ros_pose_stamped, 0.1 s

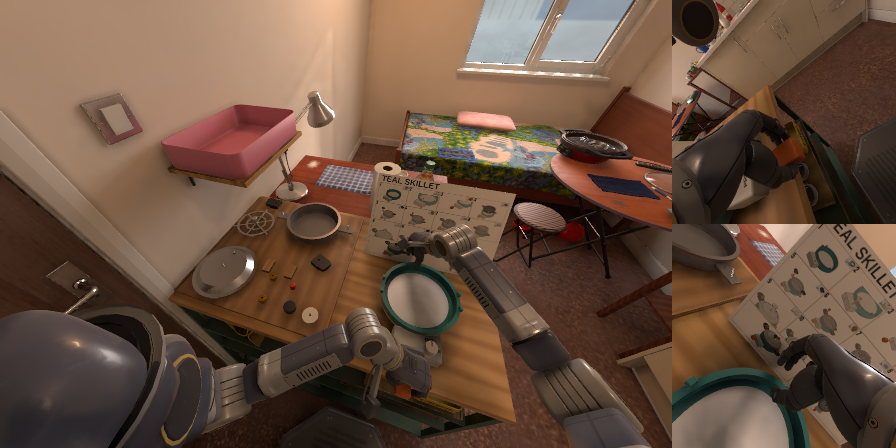R 612 -83 90, 0 0 -100, 96 29 0, 34, tips 15 23 124, 24 71 125, 6 72 125, -10 41 66, -21 39 60. L 272 -96 29, 0 -1 -100, -4 100 -1, 30, tips 15 -21 124, 24 -67 125, 6 -66 125, -10 -42 57, -22 -42 51. Base. Camera 112 24 675, 69 21 -69, 30 -96 0
right_pose: {position: {x: 0.6122, y: -0.0834, z: 0.0901}, orientation: {x: -0.594, y: -0.804, z: 0.000, w: 0.000}}
right_gripper: {position: 0.0339}
right_thumb: {thumb_x: 0.0151, thumb_y: 0.0225, thumb_z: 0.1245}
right_index: {index_x: 0.0237, index_y: 0.0713, index_z: 0.1253}
right_middle: {middle_x: 0.0064, middle_y: 0.0716, middle_z: 0.1254}
right_ring: {ring_x: -0.0097, ring_y: 0.0407, ring_z: 0.0662}
right_little: {little_x: -0.0208, little_y: 0.0390, little_z: 0.0598}
left_pose: {position: {x: 0.2725, y: -0.0963, z: 0.0286}, orientation: {x: 0.019, y: -1.000, z: 0.004, w: 0.000}}
left_gripper: {position: 0.0303}
left_thumb: {thumb_x: 0.0155, thumb_y: -0.0212, thumb_z: 0.1243}
left_index: {index_x: 0.0236, index_y: -0.0667, index_z: 0.1251}
left_middle: {middle_x: 0.0061, middle_y: -0.0664, middle_z: 0.1251}
left_ring: {ring_x: -0.0099, ring_y: -0.0423, ring_z: 0.0565}
left_little: {little_x: -0.0220, little_y: -0.0415, little_z: 0.0508}
base: {forward: 0.0000, left: 0.0000, turn_left: 0.000}

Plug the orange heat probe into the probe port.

right_pose: {position: {x: 0.6119, y: -0.0832, z: 0.0864}, orientation: {x: -0.598, y: -0.802, z: 0.000, w: 0.001}}
right_thumb: {thumb_x: 0.0151, thumb_y: 0.0224, thumb_z: 0.1245}
right_index: {index_x: 0.0238, index_y: 0.0710, index_z: 0.1255}
right_middle: {middle_x: 0.0063, middle_y: 0.0717, middle_z: 0.1254}
right_ring: {ring_x: -0.0097, ring_y: 0.0408, ring_z: 0.0657}
right_little: {little_x: -0.0205, little_y: 0.0390, little_z: 0.0599}
left_pose: {position: {x: 0.2744, y: -0.0963, z: 0.0279}, orientation: {x: 0.013, y: -1.000, z: 0.002, w: 0.001}}
left_gripper: {position: 0.0156}
left_thumb: {thumb_x: 0.0170, thumb_y: -0.0478, thumb_z: 0.1167}
left_index: {index_x: 0.0219, index_y: -0.0541, index_z: 0.1213}
left_middle: {middle_x: 0.0055, middle_y: -0.0540, middle_z: 0.1202}
left_ring: {ring_x: -0.0100, ring_y: -0.0424, ring_z: 0.0564}
left_little: {little_x: -0.0216, little_y: -0.0416, little_z: 0.0506}
